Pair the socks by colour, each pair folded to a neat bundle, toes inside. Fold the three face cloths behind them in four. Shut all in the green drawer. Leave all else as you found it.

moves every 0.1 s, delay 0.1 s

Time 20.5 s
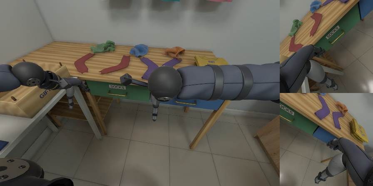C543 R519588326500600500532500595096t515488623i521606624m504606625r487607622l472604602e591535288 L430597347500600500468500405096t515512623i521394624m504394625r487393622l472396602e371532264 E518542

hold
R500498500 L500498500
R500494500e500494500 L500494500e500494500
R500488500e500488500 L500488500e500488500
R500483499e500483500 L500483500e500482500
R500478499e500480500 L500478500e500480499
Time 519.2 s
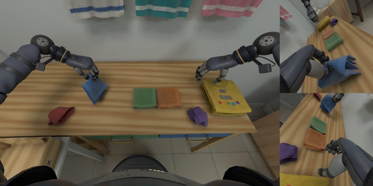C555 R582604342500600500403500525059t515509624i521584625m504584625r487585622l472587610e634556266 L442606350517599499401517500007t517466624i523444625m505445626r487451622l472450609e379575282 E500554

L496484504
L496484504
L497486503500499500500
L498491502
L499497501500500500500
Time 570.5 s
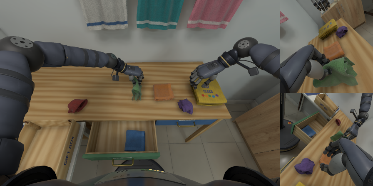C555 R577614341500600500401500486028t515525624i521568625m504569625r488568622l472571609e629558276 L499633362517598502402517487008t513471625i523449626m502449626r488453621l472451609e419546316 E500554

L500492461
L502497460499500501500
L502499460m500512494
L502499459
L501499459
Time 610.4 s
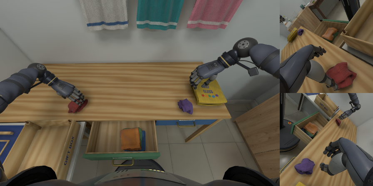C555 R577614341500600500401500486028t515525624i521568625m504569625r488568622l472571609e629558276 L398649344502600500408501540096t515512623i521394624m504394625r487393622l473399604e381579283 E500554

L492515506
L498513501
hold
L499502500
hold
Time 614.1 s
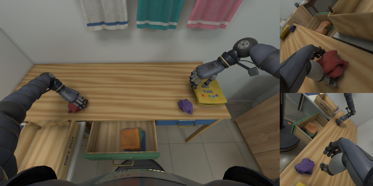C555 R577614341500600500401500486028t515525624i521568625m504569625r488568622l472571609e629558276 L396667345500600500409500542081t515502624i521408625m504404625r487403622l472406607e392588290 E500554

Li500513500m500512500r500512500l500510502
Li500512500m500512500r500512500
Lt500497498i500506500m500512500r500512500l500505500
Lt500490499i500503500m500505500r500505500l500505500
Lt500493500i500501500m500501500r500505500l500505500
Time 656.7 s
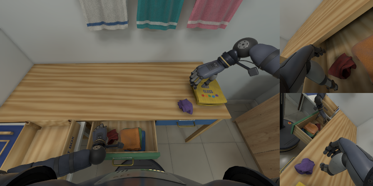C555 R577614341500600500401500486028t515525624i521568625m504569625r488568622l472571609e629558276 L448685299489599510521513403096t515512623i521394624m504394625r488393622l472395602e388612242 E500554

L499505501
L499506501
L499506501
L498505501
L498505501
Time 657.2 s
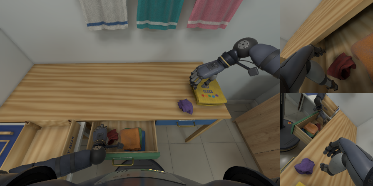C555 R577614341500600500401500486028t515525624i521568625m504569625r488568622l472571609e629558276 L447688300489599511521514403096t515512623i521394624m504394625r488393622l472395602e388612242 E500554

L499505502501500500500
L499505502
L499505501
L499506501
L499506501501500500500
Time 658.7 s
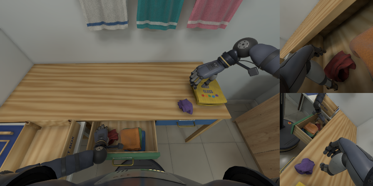C555 R577614341500600500401500486028t515525624i521568625m504569625r488568622l472571609e629558276 L446697302488598515520517404096t515512623i521394624m504394625r488393622l472395602e392615242 E500554

L499505502
L499505501
L500505501
L500506500
L500506500
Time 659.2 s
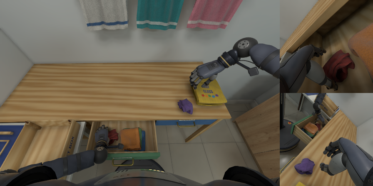C555 R577614341500600500401500486028t515525624i521568625m504569625r488568622l472571609e629558276 L446699303488598515520517404096t515512623i521394624m504394625r488393622l472395602e393616243 E500554

L500506500
L499506500
L499506500
L500505500
L500505500
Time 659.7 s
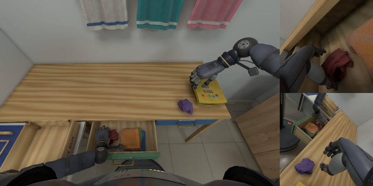C555 R577614341500600500401500486028t515525624i521568625m504569625r488568622l472571609e629558276 L446703303488598515520517404096t515512623i521394624m504394625r488393622l472395602e394617243 E500554

L500506500
L500506500
L500505500
L500503500
L500501500
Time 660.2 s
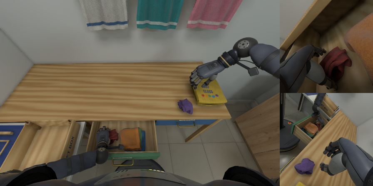C555 R577614341500600500401500486028t515525624i521568625m504569625r488568622l472571609e629558276 L446705303488598515520517404096t515512623i521394624m504394625r488393622l472395602e395618243 E500554

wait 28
Lt500498501i500501500m500502500r500501500l500501501
L500500501501500500500t500490501i500509501m500510500r500509500l500507504
L500500502t500490501i500508501m500512500r500512500l500509505
L500500503i500507500m500506500l500504502
L500500505t500498500i500502500r500506500l500505502
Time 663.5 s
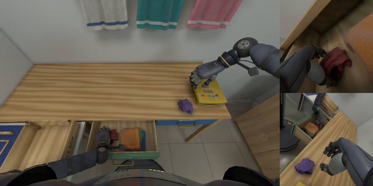C555 R577614341500600500401500486028t515525624i521568625m504569625r488568622l472571609e629558276 L446705304488598516520518404084t515502624i521404625m504404625r488404622l472403606e395618243 E500554

L500500506501499500500t500492501i500505500m500502500r500506500l500505502
L500500506t500499500i500501500m500502500r499500500l500499500
L500500505501500500500r500498500
L500500505r500497500
L500500506501500500500t500501500
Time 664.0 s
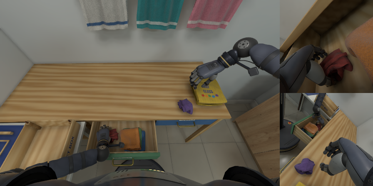C555 R577614341500600500401500486028t515525624i521568625m504569625r488568622l472571609e629558276 L446705307488598517521519404080t515501624i521406625m504406625r488406622l473406607e396618244 E500554

L500499506
L500499505501500501500
L500500505
L500500506501500500500e501500506
L501500506
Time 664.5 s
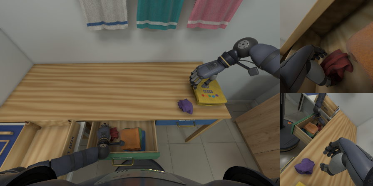C555 R577614341500600500401500486028t515525624i521568625m504569625r488568622l472571609e629558276 L446705310487597518521521404081t515501624i521406625m504406625r488405622l473405607e397619246 E500554

L500500506501500500500
L500500505501500500500
L500500505
L501500505501500500500
L500500504
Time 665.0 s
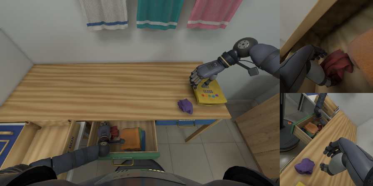C555 R577614341500600500401500486028t515525624i521568625m504569625r488568622l472571609e629558276 L446705313487597520521522405081t515501624i521406625m504406625r488405622l473405607e398619247 E500554

L500500503t501499500
hold
L500500501
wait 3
L500498497t500504500i500496500m500496500r500496500l499496498
L501495493501500501500
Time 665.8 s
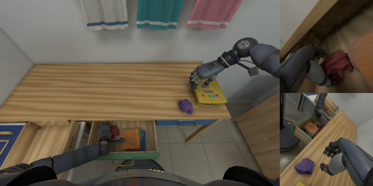C555 R577614341500600500401500486028t515525624i521568625m504569625r488568622l472571609e629558276 L446705314487597520521522405081t515501624i521405625m504406625r488405622l473405607e398619247 E500554

L501491491
L502488490501499501500
L502486490
L502486490500500501500
L501487490
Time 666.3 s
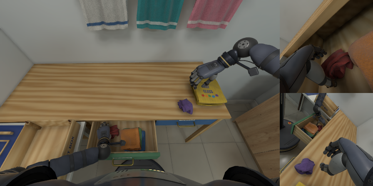C555 R577614341500600500401500486028t515525624i521568625m504569625r488568622l472571609e629558276 L447699309485597521521524405088t515505624i521402625m504402625r488402622l473405607e395618244 E500554

L502488489499500501500
L502488488498500500500
L501488488497500499500e492494499
L501487490497500499500e492493500
L502485492497500499500e493494499
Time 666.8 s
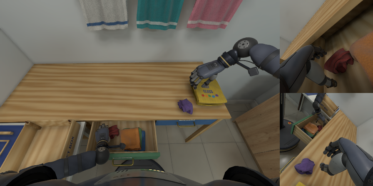C555 R577614341500600500401500486028t515525624i521568625m504569625r488568622l472571609e629558276 L448692303485597518521521405088t515505624i521402625m504402625r488402622l473405607e392615242 E500554

L502484493497500498500e492494499
L502484494497500498500e492493500
L501484496497501498500
L500484498
L500483499498500499500
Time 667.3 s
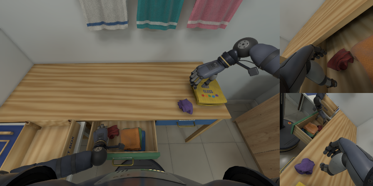C555 R577614341500600500401500486028t515525624i521568625m504569625r488568622l472571609e629558276 L449684300489598513521515403088t515505624i521402625m504402625r488402622l473405607e388611242 E500554

L500483499498500499500
L500484499498500499500
L499486499498500499500
L500489500
L500492500499500499500
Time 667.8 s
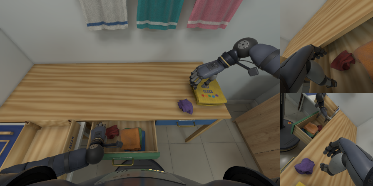C555 R577614341500600500401500486028t515525624i521568625m504569625r488568622l472571609e629558276 L448676299490599510521512403088t515505624i521402625m504402625r488402622l473405607e385609242 E500554

hold
hold
hold
R500502500t500491500i500509500m500509500r500510500l500509500 L499492501500502500500
R500504500500501500500t500482500i500518500m500514500r500515500l500518500 L499483501499504500500
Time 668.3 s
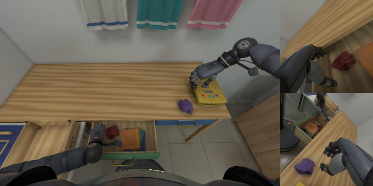C555 R577614341500600500401500486029t515525624i521569625m504569625r488569622l472571609e629558276 L448674299491599509521511403088t515505624i521402625m504402625r488402622l473405607e384608242 E500554

R500507500t500476500i500524500m500520500r500522500l500520498 L498474502498507499500
R500509499500502500500t500474500i500525500m500524500r500522501l501519495 L497469502498509498500e481476508
R500509499500502500500t500479499i500517500m500522500r500519500l501514495 L496467503498510498500
R500509499500502500500m500515499r500511499l500510495 L495469504498510498500
R501509500i500504499r500508499l499506497 L494473505498511499500
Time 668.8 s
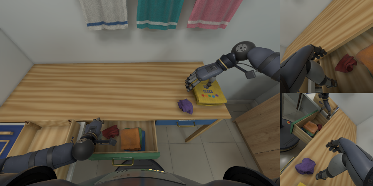C555 R577618341500600500401500489096t515490624i521603625m504602626r488601623l473600605e629560275 L447659300494600507507508401088t515505624i521402625m504402625r488402622l473405607e375595246 E500554

R501509500500502500500l499504498 L493477507498512499500
R500509500 L492482508498512499500
R500510499500502500500 L491487509499512499500
R500509499 L491491510500512500500
R500509499500502500500 L490492510500511500500
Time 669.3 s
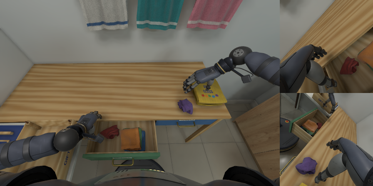C555 R577623341500600500400500492096t515488623i521606624m504606625r488607622l472604602e629561275 L443649304497600505485505401088t515505624i521402625m504402625r488402622l473405607e368580247 E500554

R500509500 L490493510499511500500
R500509500500502500500 L490494510499512500500
R500509500 L490494510499512500500
R500509499500502500500 L490493511499512500500
R500509499 L490493511500512499500
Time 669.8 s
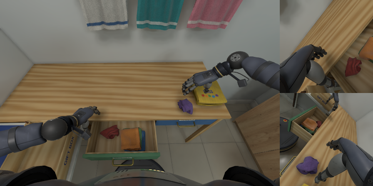C555 R577628341500600500400500495096t515488623i521606624m504606625r488607622l472604602e629563275 L438646309497600504464503407088t515505624i521402625m504402625r488402622l473405607e364569247 E500554

R501509500500501500500 L490493510500511499500
R500509500501501500500 L490493510499511500500
R500509500501502500500 L490493510499512500500
R500509500 L490493510500512500500
R501509500500501500500 L490493510500512500500
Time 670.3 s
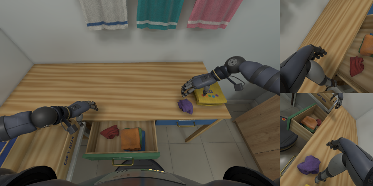C555 R577633341500600500400500498096t515488623i521606624m504606625r488607622l472604602e629565274 L433642315499600504445502417088t515505624i521402625m504402625r488402622l473405607e363562246 E500554

R500509500500501500500 L490493511499512500500
R500510500 L490494511499512500500
R500510500500501500500 L490494510500512500500
R500509500 L490493510500512500500
R500508499500501500500e499498503 L490493510499512500500
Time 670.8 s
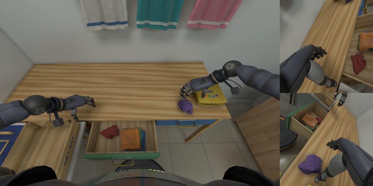C555 R577638341500600500400500500096t515488623i521606624m504606625r488607622l472604602e629567275 L427639321499600503428501431088t515505624i521402625m504402625r488402622l473405607e363561247 E500554

R500509499e499499502 L491493510499512500500
R500509500500501500500 L491493510499512500500
R500510500 L490493510500512500500
R500509500 L491493510500512499500
R500509500500501500500 L490494510499512500500
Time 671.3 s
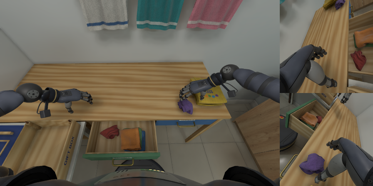C555 R577643341500600500400500501096t515488623i521606624m504606625r488607622l472604602e628568276 L422635326500600502414501448088t515505624i521402625m504402625r488402622l473405607e364563250 E500554

R500509500 L490493511499512500500
R500509500 L491493511500512500500
R500509500 L491493510500512500500
R500509500 L491493510499511500500
R500509500500501500500 L491494509499510500500
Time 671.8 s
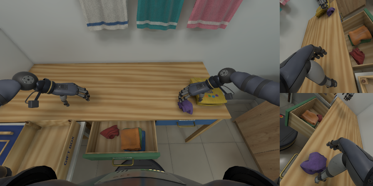C555 R577648341500600500400500502096t515488623i521606624m504606625r488607622l472604602e627570276 L417631332500600501405501468088t515505624i521402625m504402625r488402622l473405607e365567256 E500554

R500508500 L492495509500509500500
R500506500 L494496507500508501500
R500504499 L495497504499506501500
hold
L499499500
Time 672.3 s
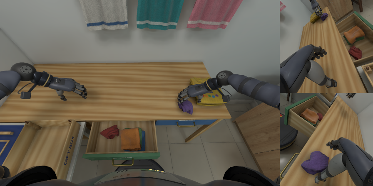C555 R577651340500600500400500503096t515488623i521606624m504606625r488607622l472604602e626571277 L414629335500600500402500482088t515505624i521402625m504402625r488402622l473405607e367570260 E500554

L500499500
hold
hold
R500502501
R500504500
R500506500
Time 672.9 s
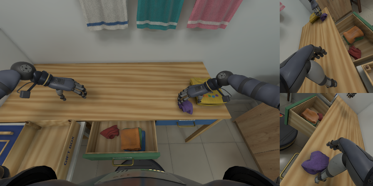C555 R577652341500600500400500503096t515488623i521606624m504606625r488607622l472604602e626572277 L414629335500600500402500482088t515505624i521402625m504402625r488402622l473405607e367570260 E500554

R500506500
R500506500
R500506500
R500506500501500501500
R500506500
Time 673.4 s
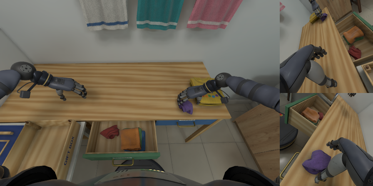C555 R577655341500600500400500503096t515488623i521606624m504606625r488607622l472604602e626573277 L414629335500600500402500482088t515505624i521402625m504402625r488402622l473405607e367570260 E500554

R501506500
R500505500
R500505500
R500506500
R501506500
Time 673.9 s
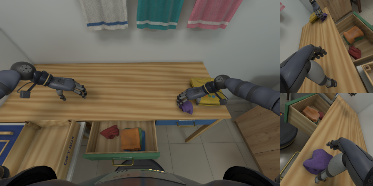C555 R577658341499600500400499503096t515488623i521606624m504606625r488607622l472604602e625575277 L414629335500600500402500482088t515505624i521402625m504402625r488402622l473405607e367570260 E500554

R500506500
R500506500
R500506500500500501500
R500505500
R500506500
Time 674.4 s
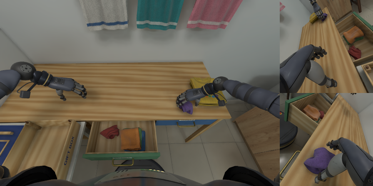C555 R577661341498600500400498503096t515488623i521606624m504606625r488607622l472604602e624577278 L414629335500600500402500482088t515505624i521402625m504402625r488402622l473405607e367570260 E500554

R500506500
R501506500
R501505500
R500506500
R499506500e498500503
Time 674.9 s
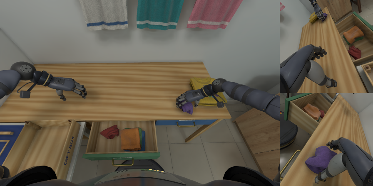C555 R577665341498600500400498503096t515488623i521606624m504606625r488607622l472604602e623579278 L414629335500600500402500482088t515505624i521402625m504402625r488402622l473405607e367570260 E500554

R500506500
R500505500
R500505500500500501500 L500500500
R500504500
R501503500
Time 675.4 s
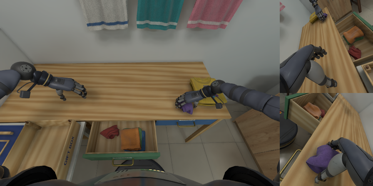C555 R577668341497600501400497503096t515488623i521606624m504606625r488607622l472604602e622580279 L414629335500600500402500482088t515505624i521402625m504402625r488402622l473405607e367570260 E500554

hold
hold
hold
Rt500511501i500494501m500492500r500494500l500495503
Rt500516501i500489501m500487500r500488500l501491505
Rt500514500i500486500m500487500r500489500l501491504
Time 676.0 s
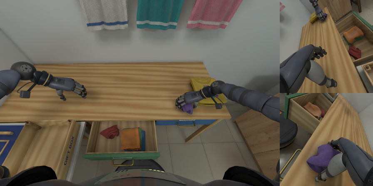C555 R577668341497600501400497503085t515498624i521599625m504598625r488600622l472599605e622580279 L414629335500600500402500482088t515505624i521402625m504402625r488402622l473405607e367570260 E500554

Rt500512500i500488500m500487500r500489500l501491504
Rt500507500i500488500m500488500r500489500l500493503
Rt500507500i500494500m500489500r500489500l500490502
Rt500506500i500495500m500495500r500495500l500494501
Rt500501500i500499500m500501500r500494500l500495500
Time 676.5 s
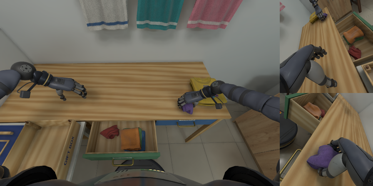C555 R577668341497600501400497503055t515511624i521583625m504581625r488584622l473584610e622580279 L414629335500600500402500482088t515505624i521402625m504402625r488402622l473405607e367570260 E500554

Rt500504500i500497500m501500500r500493500l500494499
Rt500504500i500497500m500499500
hold
Rt500503500i500497500m500498500r500497500l500498500
Rt500503500m500498500r500497500
Ri500498500m500498500r500497500l500498500
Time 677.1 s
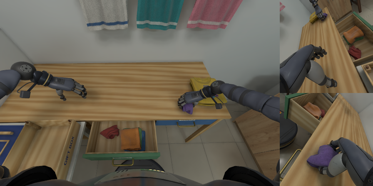C555 R577668341497600501400497503048t515516624i521579625m504580625r488576622l473578609e622580279 L414629335500600500402500482088t515505624i521402625m504402625r488402622l473405607e367570260 E500554

Rm500498500r500497500l500498500
Ri500499500m500498500l500497500
Ri500499500r500498500
Rm500499500r500498500
Ri500499500m500499500l500499500
hold
hold
Rm500499500r500499500l500499500
hold
Ri500499500
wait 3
Rl500499500
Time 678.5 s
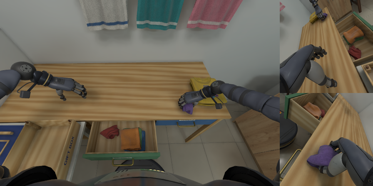C555 R577668341497600501400497503043t516518624i521576625m504576625r488571622l473572609e622580279 L414629335500600500402500482088t515505624i521402625m504402625r488402622l473405607e367570260 E500554

Rr500499500
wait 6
R500497500
R499493499
R499489499
R499487499
R499487499
